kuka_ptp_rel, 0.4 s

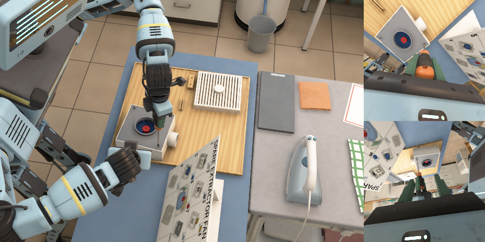R joints -42 119 77 108 138 -68 -54, 444 -186 302, -8 67 -74, -99 -11 1, 50. L joints 146 8 -116 91 -56 72 106, 468 1 225, -1 0 -100, 59 -81 0, 33. Torso joints 435. Base. Camera 686 -894 1434, -9 60 -80, 98 21 4

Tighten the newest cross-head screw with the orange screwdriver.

R: PTP_REL {A1 -0.05, A2 0.18, A3 0.00, A4 -0.21, A5 0.02, A6 -0.02, A7 -0.04}
L: PTP_REL {A1 -0.17, A2 -0.42, A3 -0.91, A4 0.21, A5 -0.23, A6 -1.15, A7 1.57}
L: GRIP(0.1)
